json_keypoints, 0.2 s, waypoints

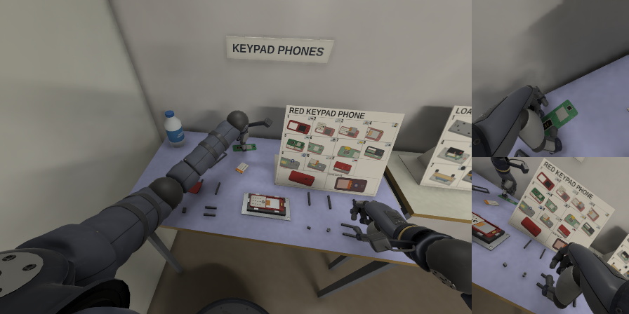R 426 -221 71, 15 16 -98, 98 13 17, 5, tips 17 32 107, 18 62 108, 6 43 74, -10 40 66, -21 39 60. L 718 159 17, 3 -9 -100, -96 -29 0, 29, tips 16 -17 107, 16 -77 108, 6 -44 74, -10 -40 66, -22 -39 60. Base. Head 17 45. Camera 128 23 552, 67 20 -71, 28 -96 0
{"right": {"points": [408.8, -239.2, 188.5, 414.2, -222.2, 69.1, 438.8, -218.9, 73.4], "thumb": [17.4, 32.4, 106.7], "index": [18.1, 61.7, 108.2], "middle": [6.1, 43.4, 74.2], "ring": [-10.1, 40.2, 66.3], "little": [-21.4, 39.1, 59.9]}, "left": {"points": [714.4, 169.6, 136.4, 694.8, 151.7, 16.9, 741.3, 165.8, 17.0], "thumb": [16.3, -16.7, 106.8], "index": [15.9, -77.0, 108.0], "middle": [6.2, -43.5, 74.1], "ring": [-10.0, -39.9, 66.1], "little": [-21.5, -39.2, 59.6]}, "base": [0.0, 0.0, 0.000], "head": [0.289, 0.792]}

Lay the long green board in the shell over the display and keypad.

{"right": {"points": [408.9, -239.4, 188.3, 414.3, -222.4, 69.0, 439.0, -219.1, 73.2], "thumb": [17.4, 32.2, 105.9], "index": [18.1, 61.8, 108.3], "middle": [5.7, 43.5, 73.7], "ring": [-10.2, 40.2, 66.7], "little": [-21.0, 39.9, 59.5]}, "left": {"points": [712.7, 168.9, 120.3, 694.9, 149.2, 0.8, 739.8, 167.7, 0.9], "index": [15.8, -76.8, 107.9], "middle": [6.3, -43.7, 73.7], "ring": [-10.1, -39.8, 65.6], "little": [-20.7, -39.4, 58.9]}}
